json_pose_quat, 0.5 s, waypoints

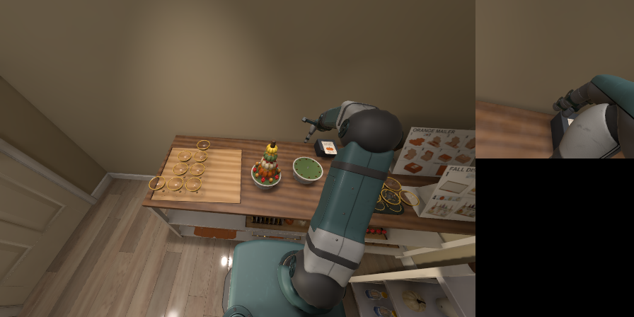R 714 -149 263, 10 15 -98, 88 -47 2, 96, tips 15 -9 124, 21 101 126, 4 103 126. Base. Camera 16 180 858, 63 6 -77, 10 -100 0
{"arm": {"position": [0.714, -0.149, 0.263], "rotation": [0.039, -0.853, -0.514, -0.082], "gripper": 0.096, "thumb": [0.015, -0.009, 0.124], "index": [0.021, 0.101, 0.126], "middle": [0.004, 0.103, 0.126]}, "base": [0.000, 0.000, 0.000]}

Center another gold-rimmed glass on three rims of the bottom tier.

{"arm": {"position": [0.778, 0.040, 0.251], "rotation": [0.023, -0.739, -0.672, -0.043], "index": [0.021, 0.103, 0.126], "middle": [0.004, 0.104, 0.126]}}
